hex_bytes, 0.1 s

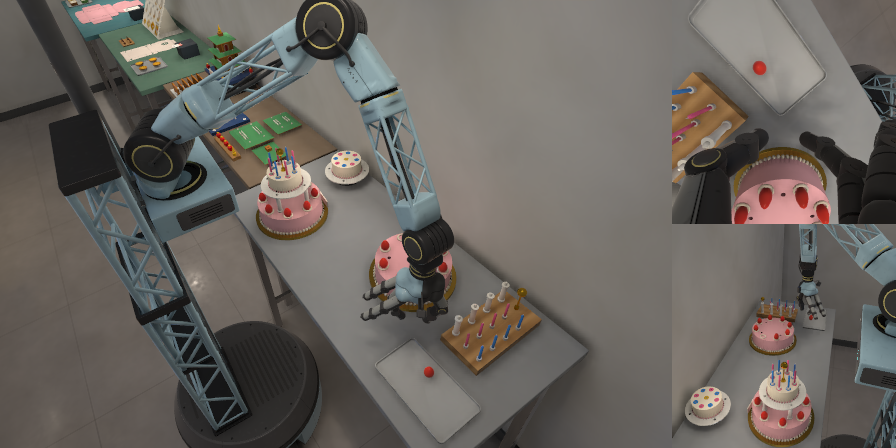R 128 945 633, -5 100 1, -98 -5 17, 41, tips 0 -33 176, 30 122 159, 0 31 179, -30 124 157. Camera 1075, -5 69 72, 100 8 0

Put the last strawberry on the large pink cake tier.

90277C860800800800BAC800800800800800800800800800800800800
